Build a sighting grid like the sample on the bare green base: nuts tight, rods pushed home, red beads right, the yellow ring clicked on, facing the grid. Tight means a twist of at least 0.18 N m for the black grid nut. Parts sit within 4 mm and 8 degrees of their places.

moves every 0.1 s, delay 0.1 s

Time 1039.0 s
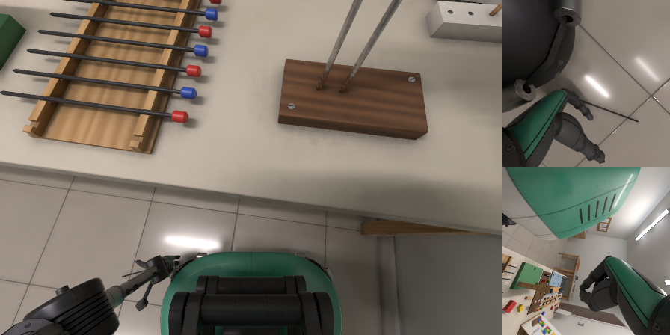C572 R499452288425550542445487418000t514538623i518549625m506544568r490541560l479540555e562509290 L407726225422561515444421526086t515512623i521446625m504376622r483358601l460377585e436595221 E500543

Ri500502500
Ri500502500
Ri500502500
Ri500502500 L499500500
Ri500502500 Le516502510
L499500500
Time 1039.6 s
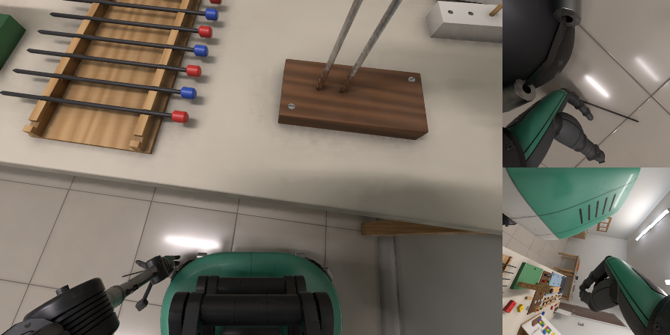C572 R499452288425550542445487418000t514538623i519549625m506544568r490541560l479540555e562509290 L407727225422561515444421526086t515512623i521446625m504376622r483358601l460377585e437595221 E500543

L500500501
hold
Le495500497
L500500501
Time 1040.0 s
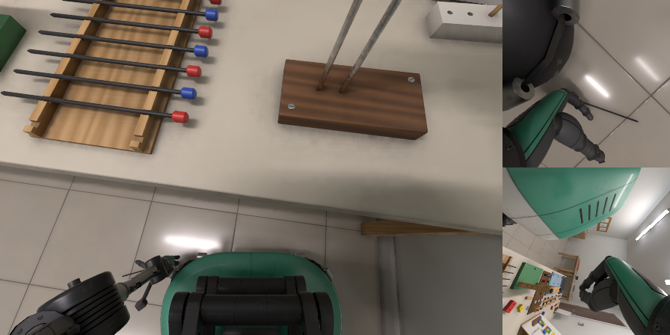C571 R499452288425550542445487418000t514538623i519549625m506544568r490541560l479540555e562509290 L407727225422561516444422526086t515512623i521446625m504376622r483358601l460377585e440595223 E500543

L499499501
L500499501e497500496
L500499499e500500495
Le501500497
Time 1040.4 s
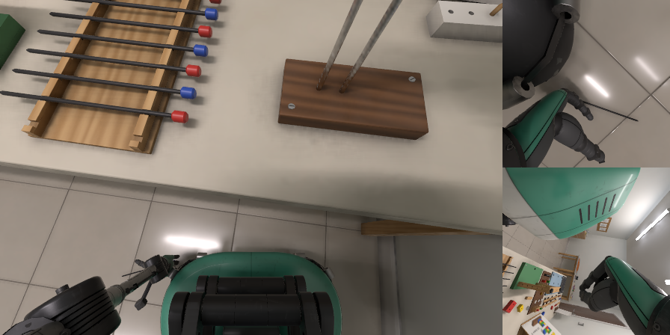C572 R499452288425550542445487418000t514538623i519549625m506544568r490541560l479540555e562509290 L407726226422561516444421526086t515512623i521446625m504376622r483358601l460377585e437595221 E500543

hold
hold
hold
hold
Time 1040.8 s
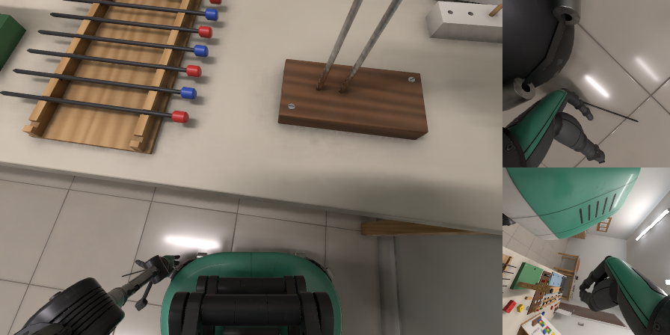C572 R499452288425550542445487418000t514538623i519549625m506544568r490541560l479540555e562509290 L407727225422561515444422526086t515512623i521446625m504376622r483358601l460377585e437595220 E500543

hold
hold
L499498499
L499495499
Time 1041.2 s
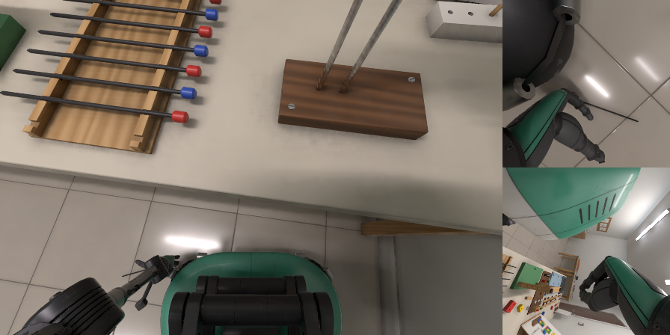C572 R499452288425550542445487418000t514538623i519549625m506544568r490541560l479540555e562509290 L407727225422561515444421526086t515512623i521446625m504376622r483358601l460377585e437595220 E500543

L499489498
L500485499
L500488499
hold
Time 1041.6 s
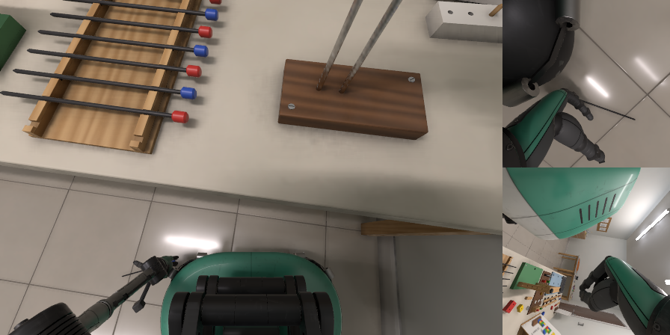C572 R499452288425550542445487418000t514538623i519549625m506544568r490541560l479540555e562509290 L407723225422561515444422526086t515512623i521446625m504376622r483358601l460377585e428593210 E500543

hold
hold
Li500492500m500489495
Li499492500m501483490
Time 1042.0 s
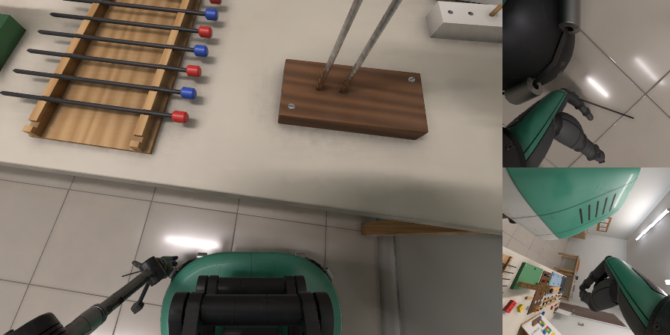C572 R499452288425550542445487418000t514538623i519549625m506544568r490541560l479540555e562509290 L407722225422561515444422526086t515512623i521446625m504376622r483358601l460377585e426592209 E500543

Li499489501m501484490
Li499482503m501486489
Li500482502m500491493
Li500482501m500493495
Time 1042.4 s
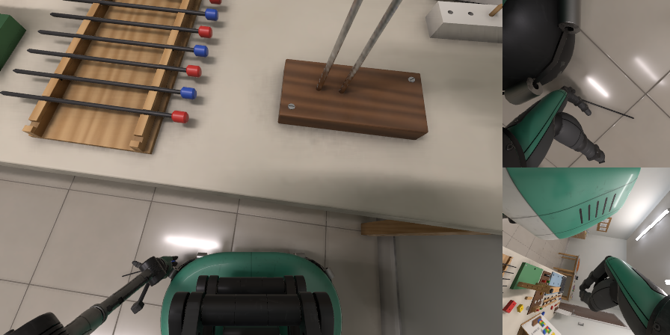C572 R499452288425550542445487418000t514538623i519549625m506544568r490541560l479540555e562509290 L407722225422561515444421526096t515512623i520429627m505356610r483358601l460377585e426592209 E500543

Li501482499m500496497
Li501482499m500496497
Li501482497m500496497
Li501483496m500496497
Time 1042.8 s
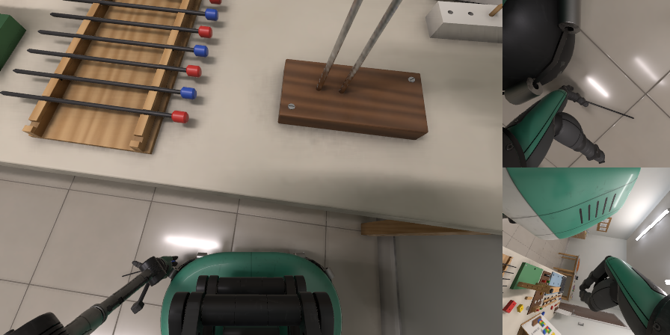C572 R499452288425550542445487418000t514538623i519549625m506544568r490541560l479540555e562509290 L407722225422561515444421526096t515512623i521406627m505350605r483358601l460377585e426592209 E500543

Li501483494
Li501483493m500499499
Li501484493
hold
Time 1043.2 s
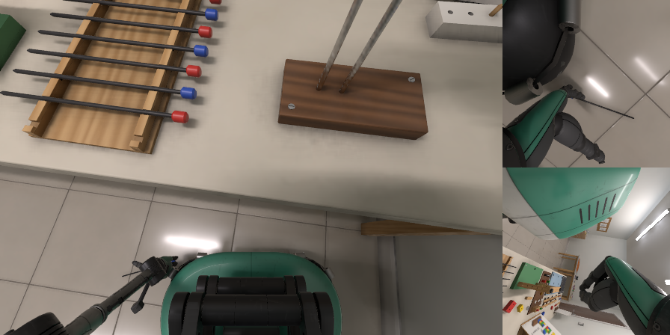C572 R499452288425550542445487418000t514538623i519549625m506544568r490541560l479540555e562509290 L407722225422561515444422526096t515512623i522386620m505347602r483358601l460377585e426592209 E500543

hold
hold
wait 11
L506500507504500497500
Ri500502500 L511500515508501494500
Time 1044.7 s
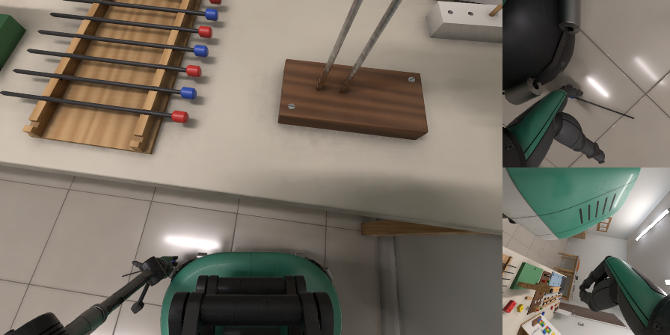C572 R499452288425550542445487418000t514538623i519549625m506544568r490541560l479540555e562509290 L407722225422561515444421526096t515512623i523378616m505347602r483358601l460377585e426592209 E500543

L514501519510501492500
L514502519510501492500
L514502519510501492500
L515502519510501491500
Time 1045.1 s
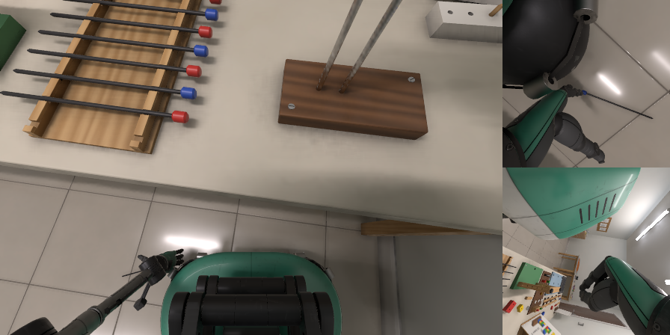C571 R499452288425550542445487418000t514538623i519549625m506544568r490541560l479540555e562509290 L412722232428566524436425517096t515512623i523378616m505347602r483358601l460377585e425591207 E500543

L515503519510501491500
L514503518510501492500
L509502512
L503501504502501498500
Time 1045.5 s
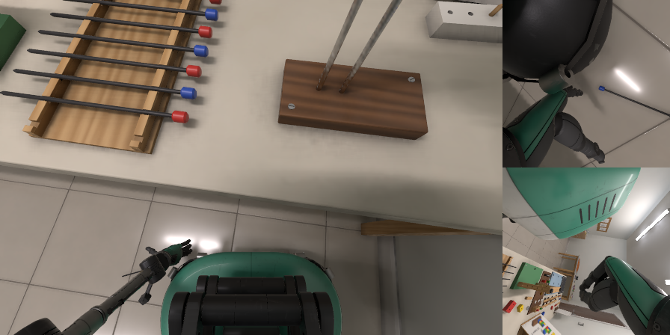C572 R499452288425550542445487418000t514538623i519549625m506544568r490541560l479540555e562509290 L418724240437570534428431507096t515512623i523378616m505347602r483358601l460377585e427592207 E500543

hold
hold
hold
B495505494
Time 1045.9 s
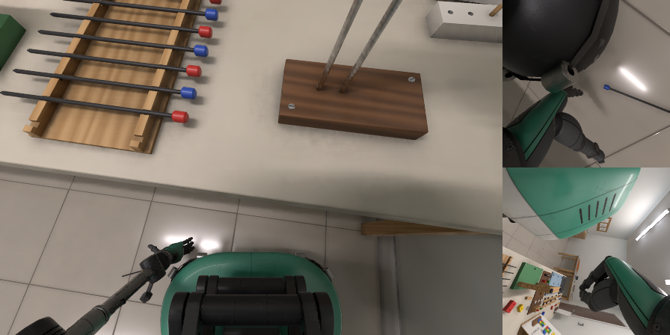C572 R499452288425550542445487418000t514538623i519549625m506544568r490541560l479540555e562509290 L419724241439570536427432507096t515512623i523378616m505347602r483358601l460377585e427592207 E500543

L500499500 B485513483
B475522471
L500499500501500500500 B466530462
B461536455
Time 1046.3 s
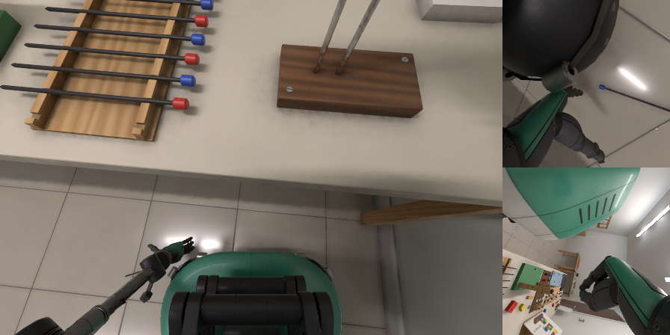C572 R499452288424550542445486417000t514538623i519549625m506544568r490541560l479540555e562509292 L419724241438570536427432507096t515512623i523378616m505347602r483358601l460377585e428592208 E500543

B458539451
B458539451
B461536455
B467530461
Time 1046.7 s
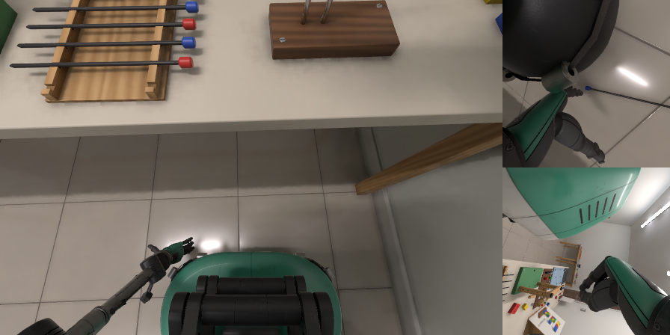C571 R499452288425550542445487417000t514538623i519549625m506544568r490541560l479540555e562509293 L419724241438570536427432506096t515512623i523378616m505347602r483358601l460377585e429592208 E500543

B475522471
B485513482
hold
hold
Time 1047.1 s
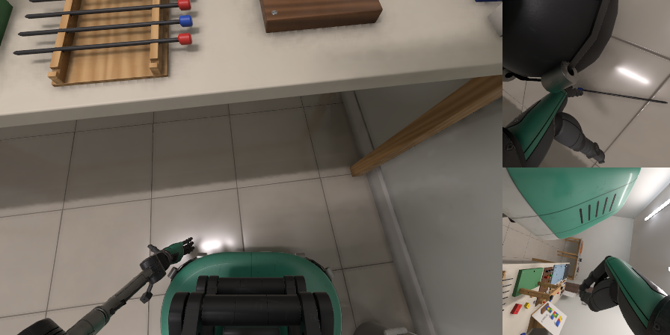C571 R499452288425550542445487418000t514538623i519549625m506544568r490541560l479540555e563509291 L420724242438570536427432506096t515512623i523378616m505347602r483358601l460377585e428592208 E500543

hold
hold
hold
hold
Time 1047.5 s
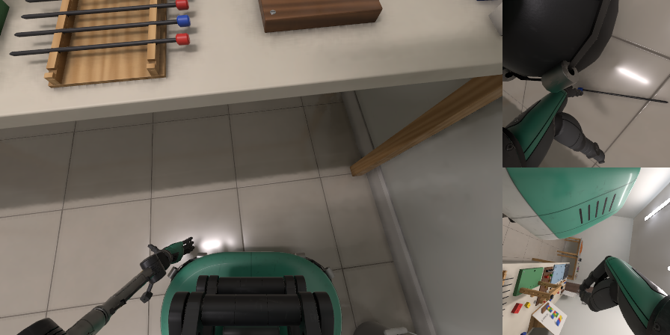C572 R499452288425550542445487418000t514538623i519549625m506544568r490541560l479540555e562509290 L419724241438570536427432506096t515512623i523378616m505347602r483358601l460377585e427592207 E500543

hold
hold
hold
L498504502500501500500
L496508504
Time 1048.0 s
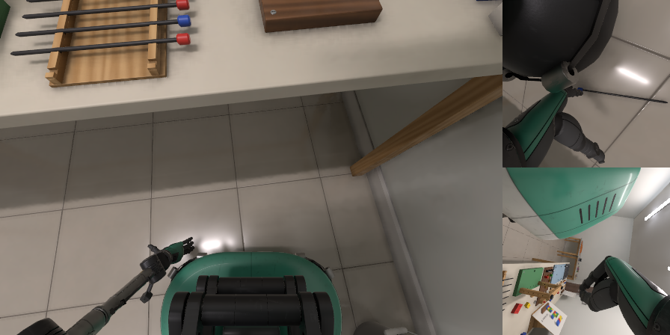C572 R499452288425550542445487418000t514538623i519549625m506544568r490541560l479540555e562509290 L419724241438570536427432506096t515512623i523378616m505347602r483358601l460377585e427592207 E500543

L496509504500501500500
L500508501
L501506499
hold
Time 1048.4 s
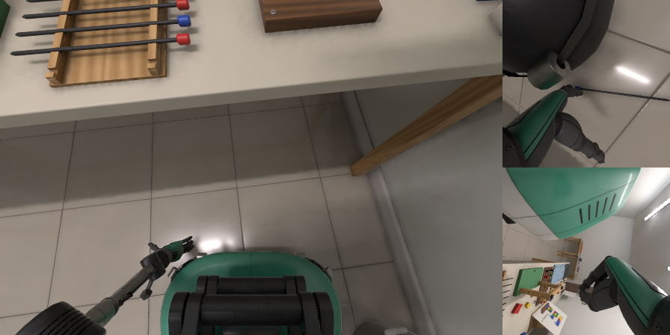C572 R499452288425550542445487418000t514538623i519549625m506544568r490541560l479540555e562509290 L418727243439570537427432507096t515512623i523378616m505347602r483358601l460377585e433594213 E500543

L501501499
hold
Ri499502500 L500500500
hold
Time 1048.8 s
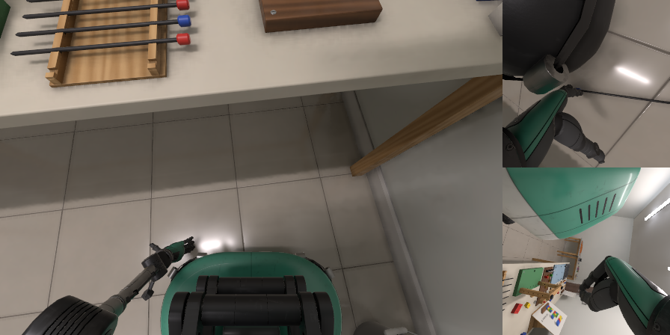C572 R499452288425550542445487418000t514538623i519549625m506544568r490541560l479540555e562509290 L419728242439570537427432507096t515512623i523378616m505347602r483358601l460377585e436595215 E500543

hold
L500500500
Ri500502500 L500501500
Ri500502500 L501502500
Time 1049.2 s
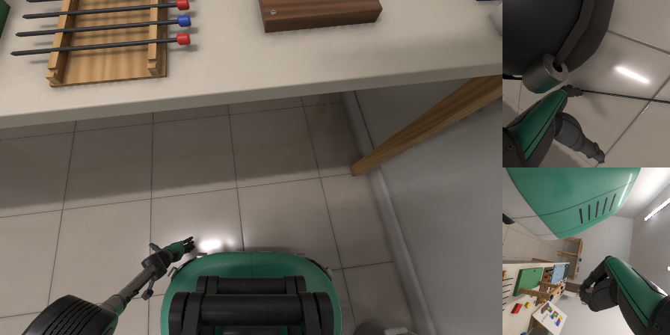C572 R499452288425550542445487418000t514538623i518549625m506544568r490541560l479540555e562509290 L418728242439570537427432508096t515512623i523378616m505347602r483358601l460377585e436595215 E500543

Ri500502500
Ri500502500
Ri500502500 L500500499
Ri500502500
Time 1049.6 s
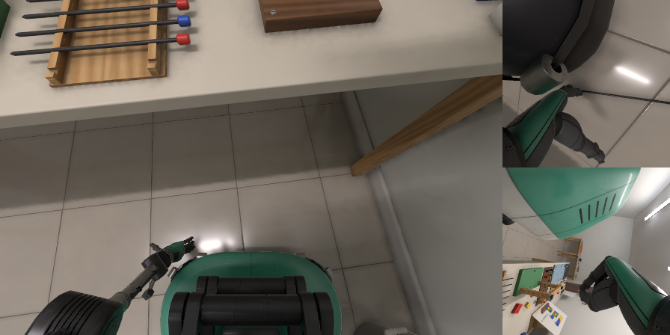C572 R499452288425550542445487418000t514538623i518549625m506544568r490541560l479540555e562509290 L418729242439570537427432508096t515512623i523378616m505347602r483358601l460377585e438595218 E500543

Ri500502500
Ri500502500 L500500501
Ri500502500
Ri500502500
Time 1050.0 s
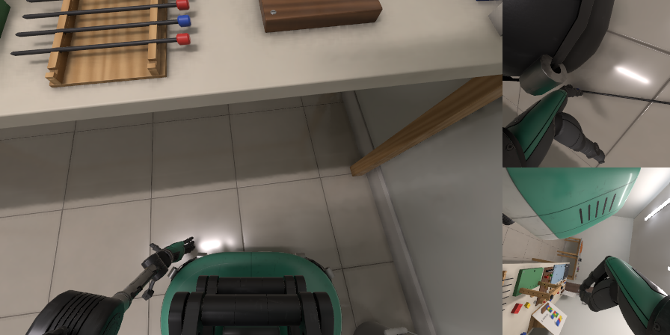C572 R499452288425550542445487418000t514538623i518549625m506544568r490541560l479540555e562509290 L419729242439570537427432507096t515512623i523378616m505347602r483358601l460377585e438595218 E500543

Ri500502500 Lm500507507
Ri500502500
Ri500502500 Lm500507506
Ri500502500
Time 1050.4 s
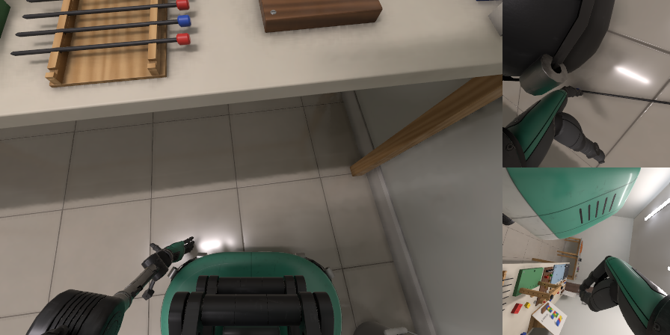C572 R499452288425550542445487418000t514538623i518549625m506544568r490541560l479540555e562509290 L419729242439570537427432507096t515512623i523378616m505353608r483358601l460377585e438595218 E500543

Ri500502500
Ri500502500
Ri500502500
Ri500502500
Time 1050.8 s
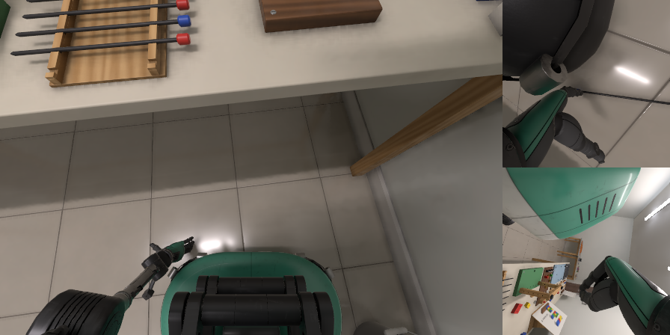C572 R499452288425550542445487418000t514538623i518549625m506544568r490541560l479540555e562509290 L419729242439570537427432507096t515512623i523378616m505355609r483358601l460377585e438595218 E500543

Ri500502500
hold
hold
Lm500501501
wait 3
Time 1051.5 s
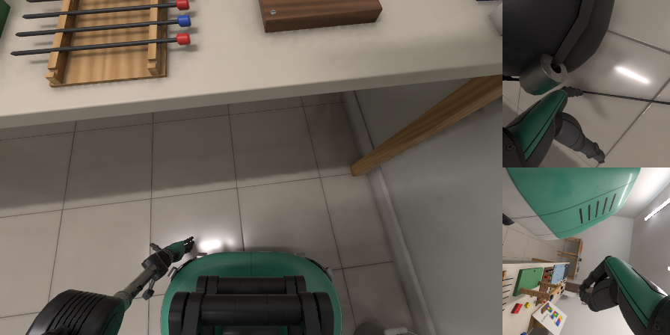C572 R499452288425550542445487418000t514538623i519549625m506544568r490541560l479540555e562509290 L418729242439570537427432507096t515512623i523378616m505355610r483358601l460377585e438595218 E500543

Lm500501501
hold
hold
Li500499499
Li500498499
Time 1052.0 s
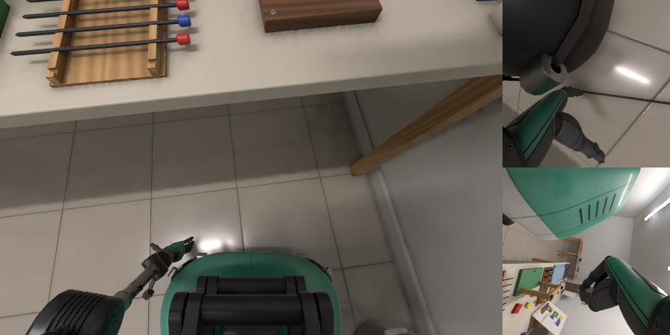C572 R499452288425550542445487418000t514538623i519549625m506544568r490541560l479540555e562509290 L419729242439570537427432507096t515512623i523378616m504356610r483358601l460377585e438595218 E500543

Lm499501501
Lm499502502
hold
Li501498499
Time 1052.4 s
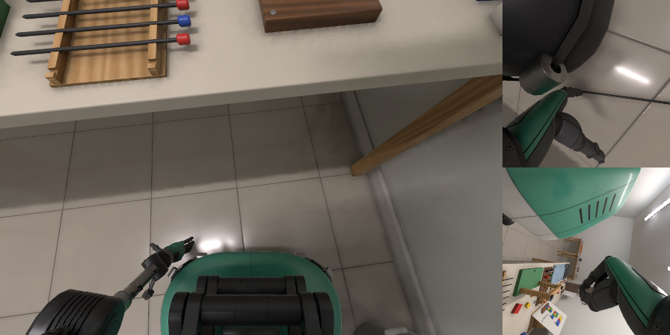C572 R499452288425550542445487418000t514538623i519549625m506544568r490541560l479540555e562509290 L418729242439570537427432507096t515512623i523378616m503356611r483358601l460377585e438595218 E500543

Lm501501501
Li501496497m503501501
L499499500i500494496m503500500
L499498500i500494495m504500499
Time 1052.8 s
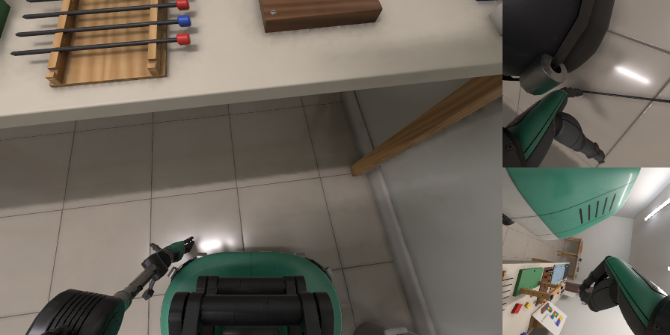C571 R499452288425550542445487418000t514538623i519549625m506544568r490541560l479540555e562509290 L418729242439570537427432507096t515512623i524378616m504356611r483358601l460377585e438595218 E500543

Li499493495m503500499
L501497500i498494495m502502500
L500496500i497494495m501503502
L501497499i497494495m500504504
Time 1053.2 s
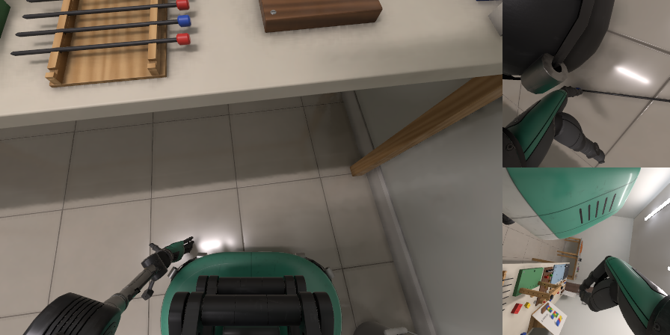C572 R499452288425550542445487418000t514538623i519549625m506544568r490541560l479540555e562509290 L418728242439570537427432507096t515512623i524374614m506355609r483358601l460377585e436595216 E500543

Li500501500m498500501
Li502503502
Li502504503m499498499
Li501501501
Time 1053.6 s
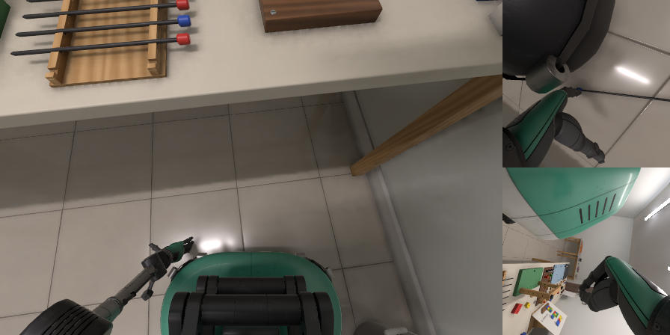C572 R499452288425550542445487418000t514538623i519549625m506544568r490541560l479540555e562509290 L418728242439570537427432507096t515512623i522376615m505357612r483358601l460377585e434594213 E500543

L500499500i501497498m500491492
Lm500491491
hold
hold
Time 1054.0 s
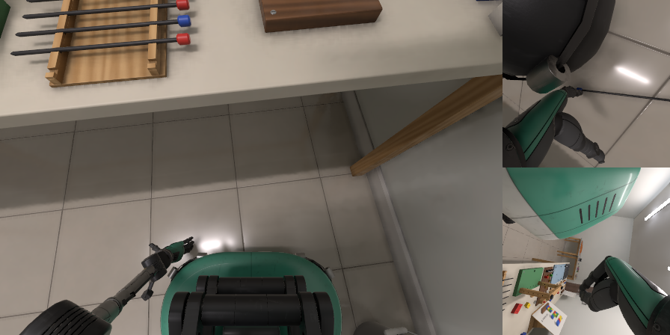C572 R499452288425550542445487418000t514538623i519549625m506544568r490541560l479540555e562509290 L419728242439570537427432508096t515512623i523377615m505350605r483358601l460377585e434594213 E500543

Lm500499499
hold
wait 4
L498496502
L499493500
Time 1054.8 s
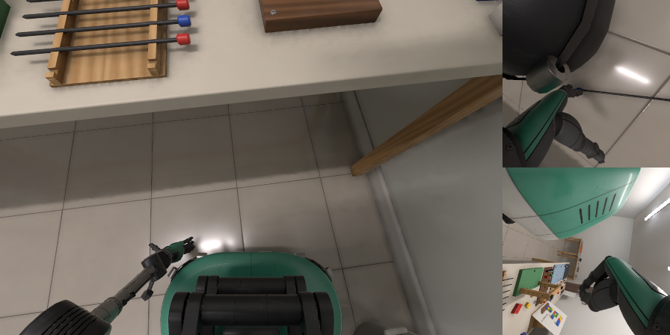C572 R499452288425550542445487418000t514538623i519549625m506544568r490541560l479540555e562509290 L418727242439570537427432507096t515512623i523377615m505347602r483358601l460377585e434594213 E500543

L502494490498497500500
L505498482496495499500
Ri500502500 L503499486496496499500
hold
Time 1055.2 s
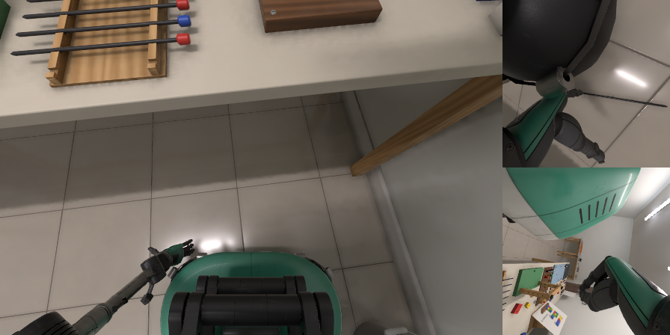C571 R499452288425550542445487418000t514538623i519549625m506544568r490541560l479540555e562509290 L419726238438571532426433507096t515512623i523377615m505347602r483358601l460377585e428593209 E500543

hold
hold
L501500500
B504504498
B509508496
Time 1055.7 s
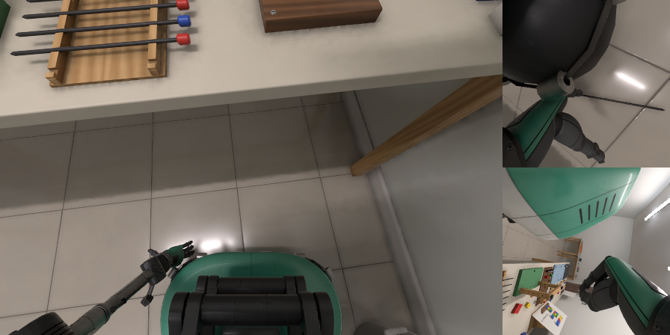C572 R499452288425550542445487418000t514538623i519549625m506544568r490541560l479540555e562509290 L419726237438572531426433507096t515512623i523376615m505347602r483358601l460377585e427592209 E500543

B511510494
hold
hold
hold
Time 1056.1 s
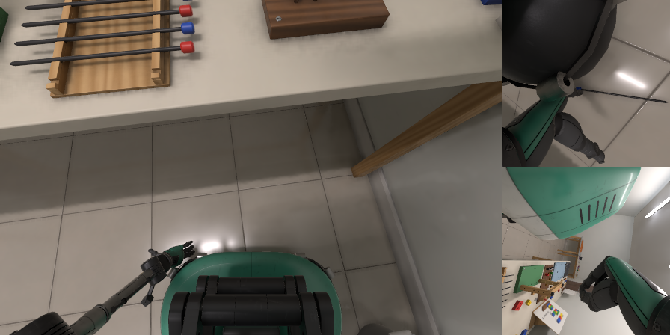C572 R499452288425551542445486418000t514538623i519549625m506544568r490541560l479540555e563509289 L420726236438572531426433507096t515512623i523376615m505347602r483358601l460377585e428592208 E500543

hold
hold
hold
hold
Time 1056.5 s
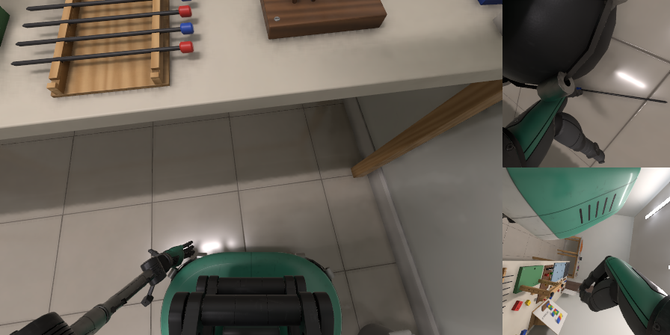C572 R499452288425550542445487418000t514538623i519549625m506544568r490541560l479540555e562509290 L419726237438572531426433507096t515512623i523376615m505347602r483358601l460377585e428592209 E500543

hold
hold
hold
L499503501
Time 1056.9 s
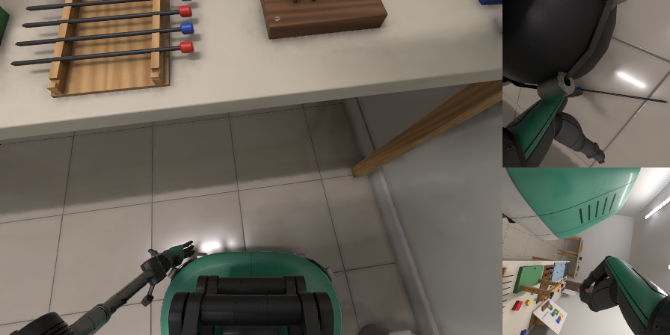C572 R499452288425550542445487418000t514538623i519549625m506544568r490541560l479540555e562509290 L419726237438572531426433507096t515512623i523376615m505347602r483358601l460377585e428592209 E500543

L499505501
L500506500
L501505500
L500504500
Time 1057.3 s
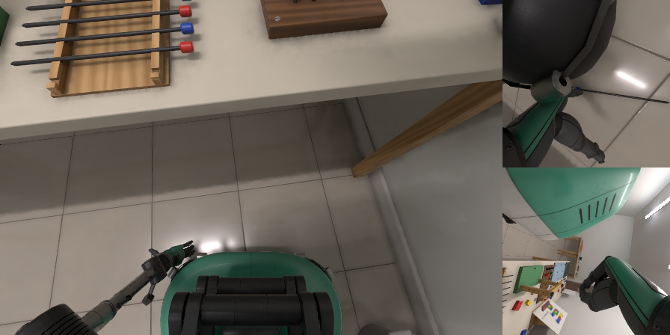C572 R499452288425550542445487418000t514538623i519549625m506544568r490541560l479540555e562509290 L419728237438572531426433507096t515512623i523376615m505347602r483358601l460377585e431594211 E500543

L500502500
L500501500
hold
hold
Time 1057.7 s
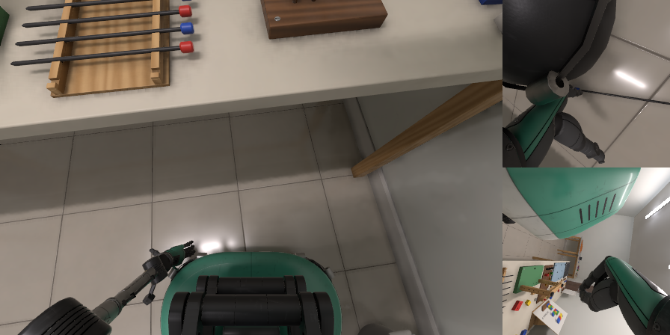C572 R499452288425550542445487418000t514538623i519549625m506544568r490541560l479540555e562509290 L419729237438572531426433507096t515512623i523376615m505347602r483358601l460377585e434594214 E500543

hold
L499500499
hold
L499500499
L499501500
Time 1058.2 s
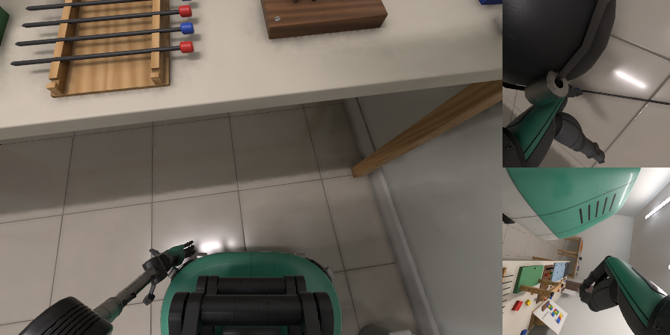C572 R499452288425550542445487418000t514538623i519549625m506544568r490541560l479540555e562509290 L419729237438572531426433507096t515512623i523376615m505347602r483358601l460377585e434594214 E500543

hold
L501501500
hold
hold
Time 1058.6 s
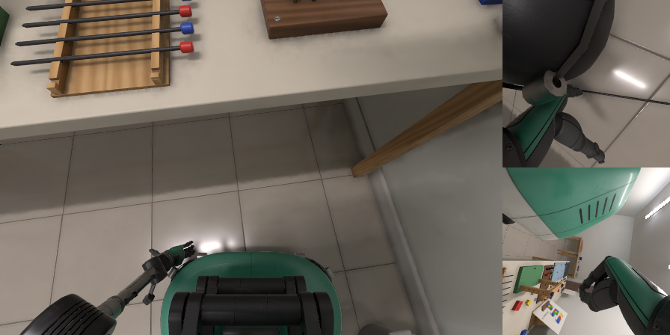C572 R499452288425550542445487418000t514538623i519549625m506544568r490541560l479540555e562509290 L419729237438572531426433507096t515512623i523376615m505347602r483358601l460377585e435595215 E500543

hold
L500500500
hold
L500501500
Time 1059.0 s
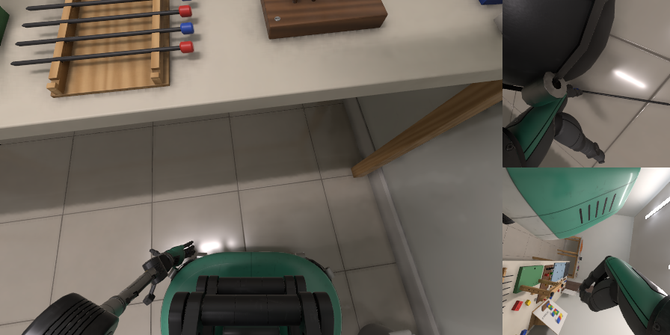C572 R499452288425550542445487418000t514538623i519549625m506544568r490541560l479540555e562509290 L419729237438572531426433507096t515512623i523376615m505347602r483358601l460377585e436595215 E500543

hold
hold
L501500500i501494495
hold
